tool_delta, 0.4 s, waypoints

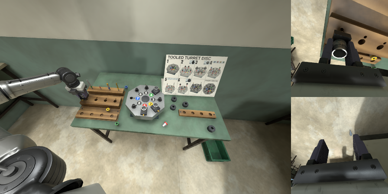R 420 367 -213, 0 100 0, 100 0 -3, 61. L -437 534 414, 0 100 0, 100 0 4, 31. Base. Head 40 54. Camera 630, 0 80 59, 100 0 0

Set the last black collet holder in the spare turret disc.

R500500500 L496544433500500526469 B500500500 E500500
